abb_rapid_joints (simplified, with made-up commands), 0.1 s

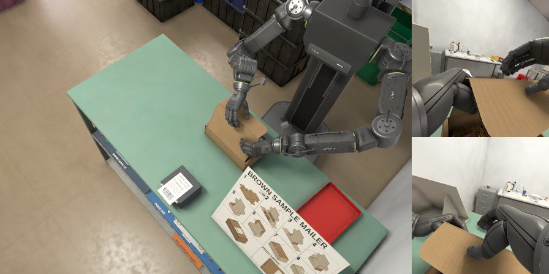R joints 38 26 -23 112 36 -77 52, 583 -107 1024, 20 53 -82, 98 -10 17, 46, tips 13 9 104, 18 68 105, 3 68 105, -11 68 102, -23 70 91. L joints 83 26 -107 81 68 4 81, 609 -67 963, -8 -86 -50, -96 19 -18, 4, tips 11 -30 103, 16 -46 104, 5 -48 104, -11 -50 103, -24 -50 93. Torso joints 708. Base. Camera 1203 162 2084, -40 -27 -88, -63 78 4
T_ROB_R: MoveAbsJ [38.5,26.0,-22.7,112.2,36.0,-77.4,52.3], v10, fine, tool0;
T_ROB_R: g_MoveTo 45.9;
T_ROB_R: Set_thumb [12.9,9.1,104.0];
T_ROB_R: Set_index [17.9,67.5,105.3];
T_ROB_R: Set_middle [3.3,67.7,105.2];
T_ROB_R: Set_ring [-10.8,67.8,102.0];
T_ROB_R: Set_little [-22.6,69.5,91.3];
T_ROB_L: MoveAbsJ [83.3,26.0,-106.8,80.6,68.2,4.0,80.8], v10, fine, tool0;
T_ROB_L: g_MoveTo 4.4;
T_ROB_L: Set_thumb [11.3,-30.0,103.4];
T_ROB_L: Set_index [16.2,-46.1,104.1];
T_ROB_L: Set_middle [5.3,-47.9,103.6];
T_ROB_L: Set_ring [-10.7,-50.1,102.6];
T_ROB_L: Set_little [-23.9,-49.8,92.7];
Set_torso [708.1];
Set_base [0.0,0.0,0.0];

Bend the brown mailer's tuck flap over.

T_ROB_R: MoveAbsJ [38.3,26.1,-22.8,112.0,35.7,-76.7,51.9], v20, fine, tool0;
T_ROB_R: g_MoveTo 30.4;
T_ROB_R: Set_thumb [7.1,17.7,103.0];
T_ROB_R: Set_index [17.9,67.6,104.8];
T_ROB_R: Set_middle [3.3,67.1,104.9];
T_ROB_R: Set_ring [-10.7,67.5,101.9];
T_ROB_L: MoveAbsJ [83.2,25.9,-106.8,80.6,68.6,3.7,81.2], v30, fine, tool0;
T_ROB_L: g_MoveTo 0.0;
T_ROB_L: Set_thumb [22.5,-70.5,74.6];
T_ROB_L: Set_index [16.7,-29.6,95.9];
T_ROB_L: Set_middle [4.5,-35.9,97.1];
T_ROB_L: Set_ring [-9.7,-43.1,100.3];
T_ROB_L: Set_little [-24.9,-45.9,91.7];
Set_base [-0.1,0.0,0.0];
